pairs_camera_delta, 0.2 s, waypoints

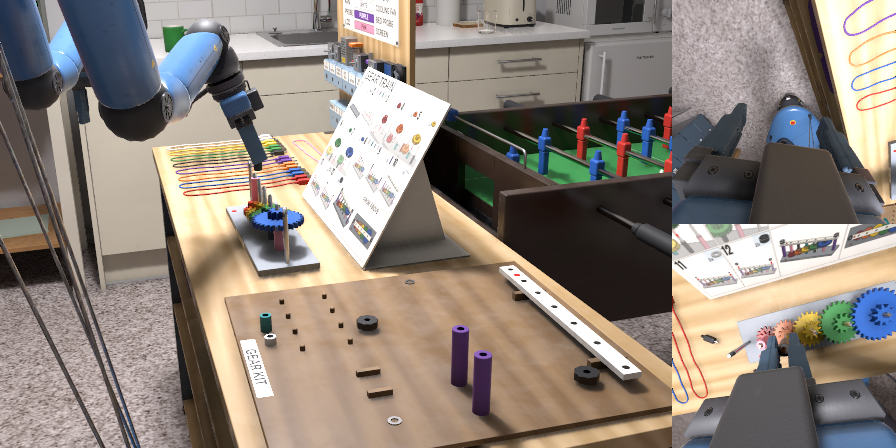R -145 -128 1504, 36 86 37, 20 32 -93, 15. L -507 -230 1785, 3 94 34, 95 8 -31, 94. Base. Camera 524, -3 -94 -34

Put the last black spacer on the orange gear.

R: position x=+1 y=+22 z=+8 grip=-15 | L: position x=+0 y=+0 z=+0 rotation rx=+0.1 ry=+0.3 rz=+0.7 | base forward=+0 left=+1 turn_left=+0.0
